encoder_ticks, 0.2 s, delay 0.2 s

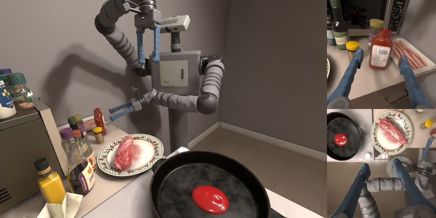R joints 135 14 -97 81 -99 118 -132, 495 -10 389, 21 0 -98, -36 -93 -8, 58. L joints 71 0 -101 116 15 -75 -75, 396 -292 94, 56 -79 -25, -82 -58 0, 87. Camera 1093 221 442, -88 -27 -38, -27 96 -6
3581,2208,940,2967,921,3396,547,58,2854,2053,904,3368,2214,1197,1192,87

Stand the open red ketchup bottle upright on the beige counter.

3581,2208,939,2967,921,3396,546,58,2866,2082,934,3462,2275,1119,1188,87
